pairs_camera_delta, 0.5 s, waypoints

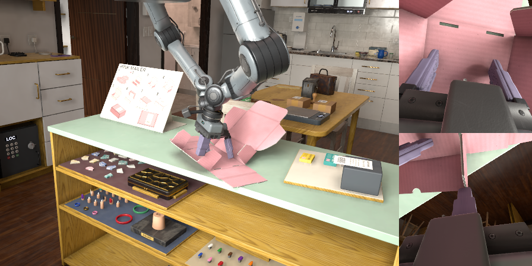R 5 63 1220, -26 89 37, 44 45 -78, 0. L 75 90 1348, 20 97 -15, -89 11 -45, 85. Base. Camera 509, 4 -95 -30

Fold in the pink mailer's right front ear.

R: position x=+58 y=+0 z=+31 rotation rx=-1.3 ry=-1.0 rz=+2.3 | L: position x=-3 y=+9 z=+3 rotation rx=+0.4 ry=-0.2 rz=+0.3 grip=+1 | base forward=+0 left=+0 turn_left=+0.0
